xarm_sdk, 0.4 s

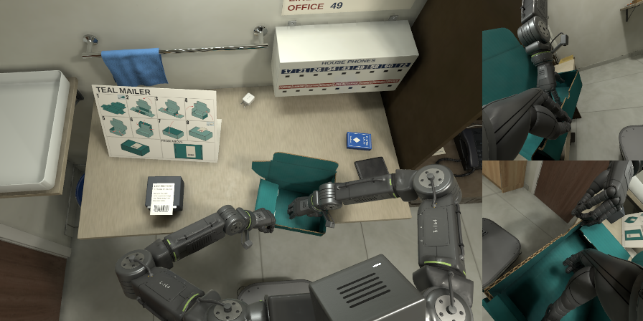R 397 -58 826, -3 -26 -97, 10 96 -26, 81, tips 12 -14 101, 18 89 104, 4 80 106, -11 90 102, -23 87 86. L 347 77 873, -23 -20 -95, -46 89 -8, 0, tips 12 -35 104, 18 -43 106, 3 -40 103, -13 -55 106, -23 -44 92. Base. Camera 110 182 2052, 39 -2 -92, -7 -100 -1
right.set_servo_cartesian([397.1, -57.8, 826.0, -165.0, -0.3, 173.8])
right.set_gripper_position(850)
right.move_thumb(11.7, -14.3, 100.7)
right.move_index(17.6, 89.2, 104.2)
right.move_middle(3.8, 79.7, 106.0)
right.move_ring(-10.6, 89.9, 101.7)
right.move_little(-23.4, 86.6, 86.5)
left.set_servo_cartesian([347.1, 77.0, 872.9, -175.2, -17.2, -154.1])
left.set_gripper_position(0)
left.move_thumb(12.1, -35.3, 104.0)
left.move_index(17.9, -42.8, 105.7)
left.move_middle(3.5, -40.4, 103.3)
left.move_ring(-13.4, -55.2, 105.8)
left.move_little(-22.8, -43.6, 91.9)
base.move(0.0, 0.0, 0.0)

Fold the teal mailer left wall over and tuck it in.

right.set_servo_cartesian([399.0, -61.0, 822.2, -163.6, -0.7, 174.7])
right.move_thumb(12.9, -11.6, 102.9)
right.move_index(17.5, 89.1, 104.5)
right.move_middle(0.0, 90.9, 106.0)
right.move_ring(-10.6, 89.7, 101.8)
right.move_little(-23.6, 88.2, 86.5)
left.set_servo_cartesian([343.8, 74.6, 870.7, -175.4, -17.6, -152.7])
left.move_thumb(12.8, -39.6, 103.0)
left.move_index(17.5, -39.3, 104.7)
left.move_middle(3.3, -42.5, 104.7)
left.move_ring(-10.7, -43.4, 102.2)
left.move_little(-22.7, -44.1, 91.3)
base.move(0.1, 0.0, 0.0)
